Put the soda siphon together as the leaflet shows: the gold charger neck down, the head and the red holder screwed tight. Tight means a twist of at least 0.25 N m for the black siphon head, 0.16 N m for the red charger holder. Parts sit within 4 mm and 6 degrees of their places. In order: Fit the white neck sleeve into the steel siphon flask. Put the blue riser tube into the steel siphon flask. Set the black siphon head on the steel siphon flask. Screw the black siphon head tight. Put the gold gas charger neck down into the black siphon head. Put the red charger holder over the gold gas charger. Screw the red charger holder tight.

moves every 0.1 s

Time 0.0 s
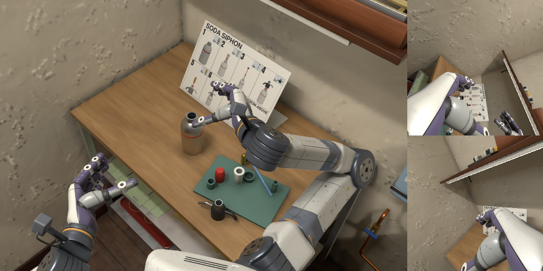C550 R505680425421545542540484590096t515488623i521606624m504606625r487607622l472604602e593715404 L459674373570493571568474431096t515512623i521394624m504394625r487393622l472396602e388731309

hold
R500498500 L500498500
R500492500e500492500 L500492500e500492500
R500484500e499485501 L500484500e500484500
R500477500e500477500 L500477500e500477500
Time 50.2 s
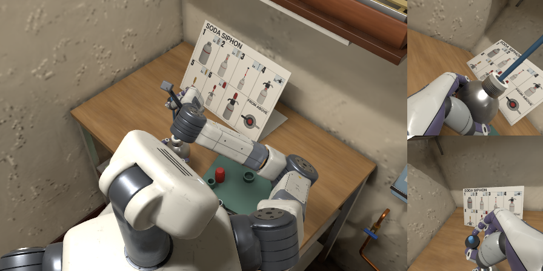C550 R482719467443563553566498575015t515526624i515567625m507545562r490542556l478542551e562732408 L483782469587526541542501409071t515496625i521410626m504409626r487408622l473409609e412764356

R500523500500500499500e506508492 Lt500470498i499514500m500506500
R500538500e510513486 Ll501500500
R500548501e511517482 Lt500471498
R500553501e510519479 Lt500472498i500513500
R500554500e509518479
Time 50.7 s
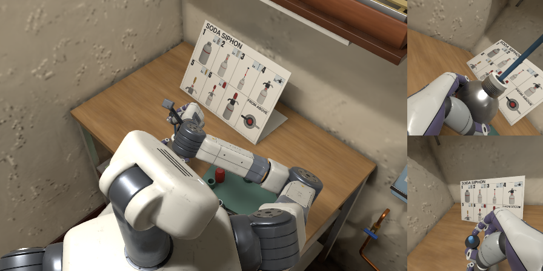C550 R482738467443563553566497575015t515526624i515567625m507545562r490542556l478542551e566739401 L483782469588526541542501409071t515495625i521410625m504409626r487407622l474408608e411764356

R500551499e507516481 Lt500473498i500512500m500505499l499500500
R500544500e505513484 Lt500474499
R500535500e503510488 Lt500475499i500511501
R500527500 Lt500476499i500510501l500501500
R500517500 Lt500477499m500504500
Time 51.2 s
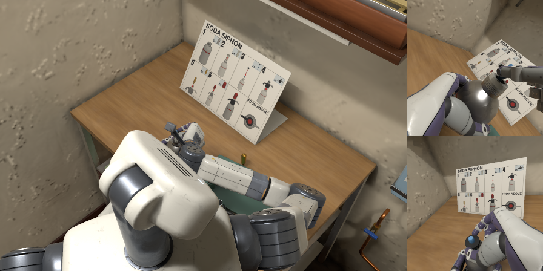C550 R482758467443563553566497575015t515526624i515567625m507545562r490542556l478542551e568745394 L483782469588526541542501409071t515496625i521410626m504409625r487408622l473409608e411764356

R500508500 Lt500475499i500512501
Lt500473499m500505500
hold
Lt500470497i500514500m500506499
Rt501508498i500493498 Lt501466496i500516500m500507499r501506500
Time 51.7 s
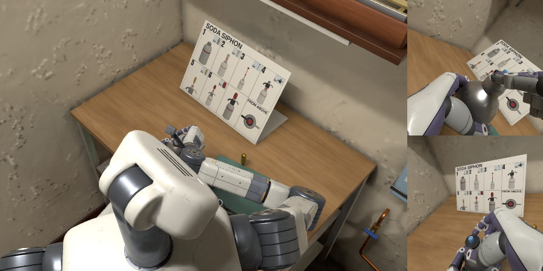C550 R482761467443563553566497575015t515526624i515567625m507545562r490542556l478542551e568746393 L483782469587526541542501409071t515496625i521410626m504410625r487408622l473409608e411764356

R500500500501499500500t500503500i500497500 Li500516500
Rt500499500i500501500 Lt500468497i500515500
Rt500497500i501503500 Lt500470497i500514500m500506499
R501498499t500495500i500505500 Lt500472498i500513500m500505500
R505494495499501500500t500492500i500509500m500499505r500499502l501498502 Lt500473498i500512500
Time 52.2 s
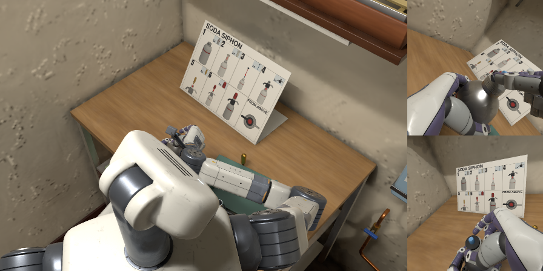C550 R482760467443563553566496575022t515521624i515572625m507545563r490542556l478542551e569745393 L483782469587526541542501409071t515496625i521410625m504409625r488408622l474409608e411764356

R509490491i500506500m500499506r500498506l500499503 Lt499475499i500511501r500505500
R511488489t500496500m500500507r500500505l501498506 Lt499476499i500510501m500504500l499500500
R510490491t500499500m500500506r500499503l500499504
R506494494m500500505r500500502 Lt500474498i500512500m501505499
Rr500500502l500500502 Lt500471498i500514501m501506500
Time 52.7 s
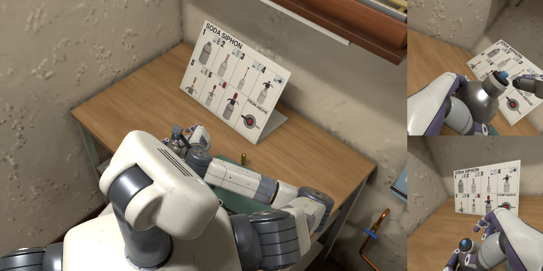C550 R486755462443563553566497575029t515516624i515577625m507544573r490541563l478539557e573744391 L483782469587526541542501409071t515496625i521410626m504409625r488408622l473409608e411764356

Rr500500502
Rr500500502 Lt500472498i500513500m500505500
Rm500500501r500500502l501500501 Lt500471498r500506500
Rt500499500i500502500
Rt500493501i501509502m499501512
Rt500483501i504519501m498509532
Rt500477499i506521499m499537546
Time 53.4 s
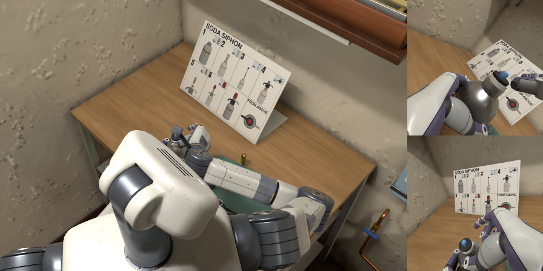C550 R486755462443563553566497575050t515504626i518592627m505548599r490541565l479539559e573744391 L483782469587526541542501409071t515496625i521410625m504409626r487408622l473409608e411764356

Rt500480497i506518497m501559536r500499501l500500501
Ri505511498m502545517
Rm501527502
Rm500510499
hold
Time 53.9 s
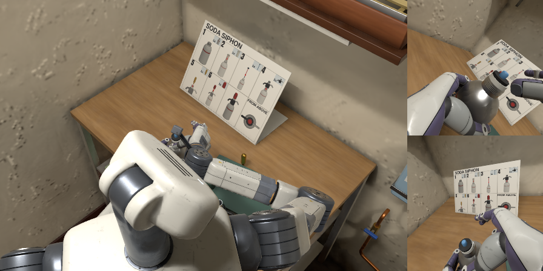C550 R486755462443563553566497575096t515488623i524606624m506605625r490540566l479539560e573744391 L483782469587526541542501409071t515496625i521410625m504409626r487408622l473409608e411764356

hold
Lt500473498l501500500
Lt500474498i499511500
Lt500475499i499511501
R501500499t500508502i500496501m500495500 Lt500476499i500510501m500504500r500505500l499500500
R506506492497498495500t500519502i500488501m500488500 Lt500478499l499499500
R513512483493496490500i500486501m500488500e514491499 Lt500475499i500512501
R518517476490495486500t500512500i500489500m500488500e517489498 Lt500473498i500513500m500506499
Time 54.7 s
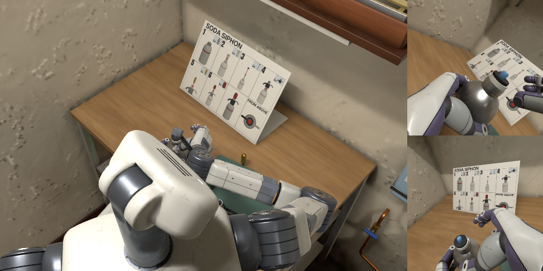C550 R489758459446569549564496577075t515504625i524594626m506595625r490540566l479539560e576743391 L483782469588526541542501409071t515495625i521409626m504409626r487407622l473408608e411764356

R520518474489495485500t500504500i500496500m500494500e517489497 Lt500472498l499501500
R520519473488495484500i500496500m500495500
R519519473488494484500i500496500m500496500 Lt500473498l499503501
R519520474488494484500i500496500 Lt500475499i500511501m500505500l500501501
R519520474488495485500t500504500i500499500r500500499l500500499 Lt500476499
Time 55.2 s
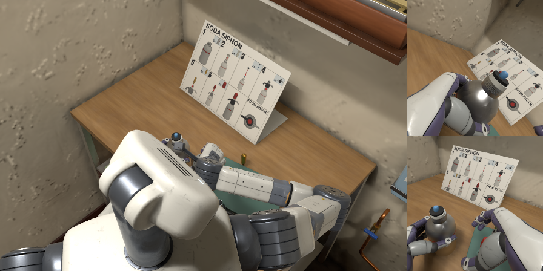C550 R500768445464589529555495583063t515508625i524586626m506586625r490540566l479539560e583739389 L483782469588526541542501409071t515495625i521410625m504409625r487407621l472409608e411764356

R519520473488495485500t500501500i500499500l500499500 Lt500477499i500510501m500504500
R519519474489495485500t500503500i500498500m500498500l500500499e508494499 Lt500475499i500512501m500505500
R519519474489495484500t500498500i500499500m500499500l501500500 Lt501474498l500502501
R519519475489495484500 Lt501473498i500513500m500506499
R518519476489495485500r500500501 Lt501471498i500514500l500501500
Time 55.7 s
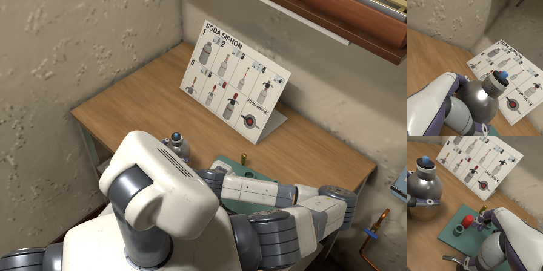C550 R511778431488599509547497588061t515509625i524585626m506585625r490540566l479539559e586737388 L483782469587526541542501409071t515495625i521410626m504409625r487407621l472409609e411764356

R516518478490496487500 Lr501506500
R510511486494497492500 Lt500473498i500512500
R504505494 Lt500474499m500505500
Lt500476499i499510501m500504500
Lt500477499
hold
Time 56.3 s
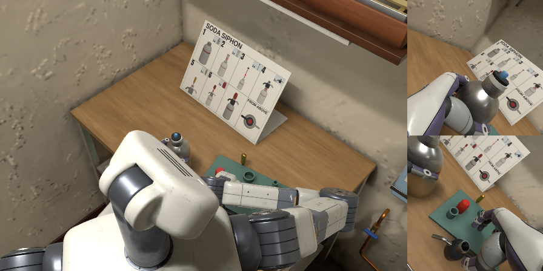C550 R516783425500600500542500591061t515508625i524585626m506585625r490540566l479539559e587737387 L483782469587526541542501409071t515496625i521410626m504409625r488408621l472409609e411764356

R498505499 Lt500474498i500512500m500505499
R495516496499501500500 Lt500471498i500513501
R494526495e493509497
R497530497e495508496 Lt500473498i500512500m500505500
R499530499e498506495 Lt500472498i500513500
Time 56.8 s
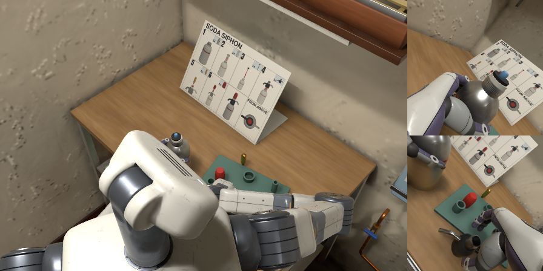C550 R514793424500600499543500590061t515508625i524585626m506585625r490540566l479539559e585740386 L483782469587526541542501409071t515496625i521410626m504409625r488408621l472409609e411764356

R500529499 Lt500471498i500513500m500506500
R500522499
R501512499 Lt500473499i500511501m500505500r500506501
hold
Lt500474499r500505500
R500500500 Lt500470497i500514500m500506499
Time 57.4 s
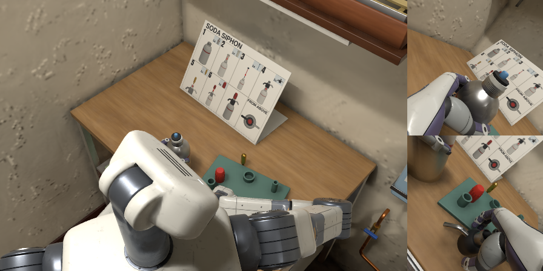C550 R514801423500600499543500590061t515508625i524585626m506585625r490540566l479539559e584742384 L483782469587526541542501409071t515496625i521410626m504409626r488408622l472409609e411764356

Rt500503500i500496500m500495500 Lt501465496i499517500m500507499
Rt500511500i500488500m500488500 Lr500506500
R500500501500501500500 Lt500468496i500515500
Rt500509500i500495500m500495500 Lt500469497i500514500m500506499
R500500500500500500500t501502499i500498499 Lt500471498
Rt501514498i499493499m500494498r500501498l500500498 Lt500473499i500512501m500505500
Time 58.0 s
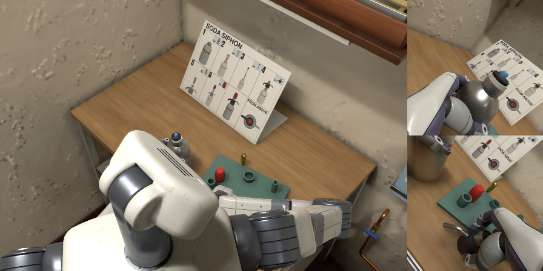C550 R514801423500600499544500590044t515516625i524575625m506576626r490540566l479539559e584742384 L483782469587526541542501409071t515496625i521410625m504410625r487408622l472409609e411764356

R500500500500500500500t502524494i499488497m500488496r500500497 Lt500475499i500510501m500504500r500505500
Rt502528493i499486497m500486496r500500497l500500497 Lt500476499
R500498500t502529493i498484497m500484496r500500497 Lt500471498i500513501m500505500
R499485501500498500500r500500497l501501498 Lt500469497i500515500m500506499r500506500
R498471503500496500500t502528493i498485497r500500497l501501498 Lt500468497
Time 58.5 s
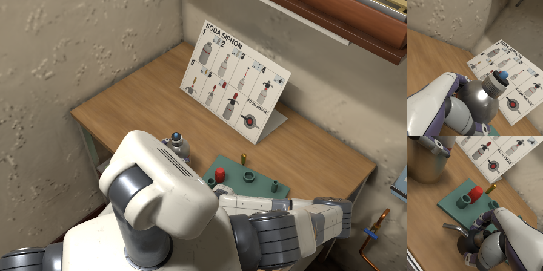C550 R514797424500600499542500591041t515517624i524573625m506574625r490540561l479540555e584742384 L483782469587526541542501409071t515496625i521410626m504410625r487408622l472409609e411764356

R495463507500491500500t502522496i499489498m499489497r500500497l500501498
R491463511500484500500t502516497i499492498m500491497l500500498e507481514 Lt500469497i500514500m500506500
R489464514500480500500r500501497l500500498e508478516 Lt500471498i500513501m500505500
R489465515500479500500l500501498e508477515 Lt500472498i500512501
R489465515500479500500t501519497 Lt500473498
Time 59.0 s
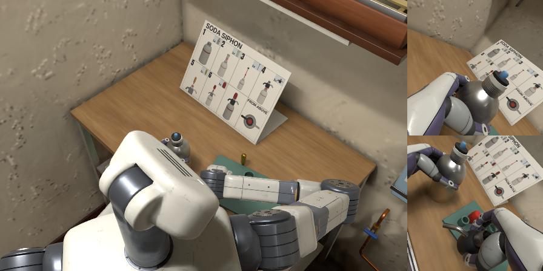C550 R509779430500600500514500599042t515516624i524573625m507574625r490541558l479541552e588733390 L483782469587526541542501409071t515496625i521410626m504409625r487408622l472409609e411764356

R489465515500480500500t501522495i499490498m499490497r499501499l500501499 Lt500471498i500513500
R489465515500480500500t501524495i499489498m499489497l500501499 Lt500470497i500514500
R489465515500479500500r500501499
R489465516500479500500r500501499
R489466516500479500500 Lt500472498i500512500
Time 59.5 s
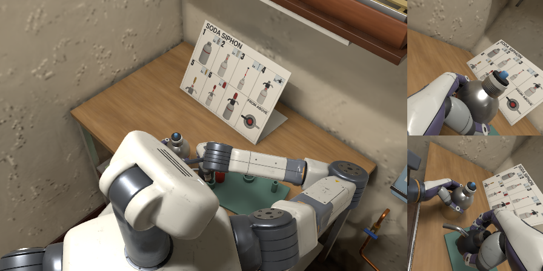C550 R503762437501600500478501598041t515517624i524573625m506574625r490542556l478542551e590722396 L483782469587526541542501409070t515495625i521410626m504409625r487408622l472409609e411764356

R489469516500480500500t502523495r500501499 Lt500474499
R489471515500480501500 Lt499476499i500510501m500504500
R488475516500480501500e499481510 Lt499477499r500505501l501500500
R488479517500480500500e498484510
R486482519500480500500 Lt500474499i500512501m500505500
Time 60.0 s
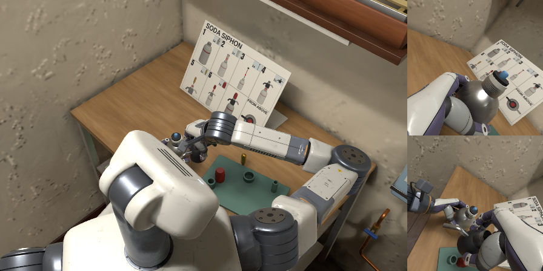C550 R497749445501600500446501584041t515517624i524573625m506574625r490543556l478542551e590714401 L483782469587526541542501409071t515496625i521409626m504409626r487407622l473409608e411764356

R484484522499480500500 Lt500472498i499513500r501505500
R481489526500480500500 Lt500471497i499514500m500506499
R479495529500480500500 Lt501470497i500515500
R478501530500480501500t502522496 Lt501471498i500514501r500505500l499500500
R478505531500480501500 Lt500474499i500512501m500505500
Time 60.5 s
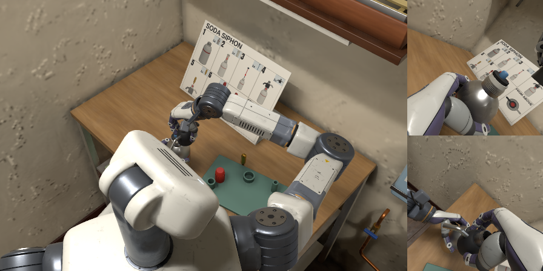C550 R487746459501600499420501560041t515517624i524573625m506574625r490543556l478542551e581712409 L483782469587526541542501409071t515495625i521409626m504409625r488407622l472408608e412764356

R478508529501480500500 Lt500476499i500511501
R480508526501482500500 Lt500475499i500512501l500501500
R487505517500488500500 Lt501471497i500514500m500506499
Rt502521496i498490498m500489497 Lt501469497i500515500
L500500500t501468497m500506500r500506500
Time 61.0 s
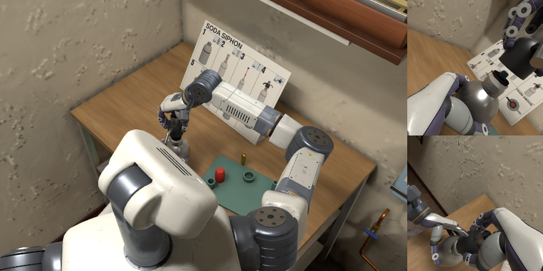C550 R480749468501600499409502542042t515517624i524573625m506574625r490543556l478542551e570712415 L483782469587526541542501409070t516495625i521410626m504409625r488408622l472409609e411764356

R501499499 Lt500470498
Rt502522496 Lt500473498i500512501m500505500r500505500
R500502500501500500500 Lt500474498
R500506500501500501500
R501510499501500501500 Lt499473498
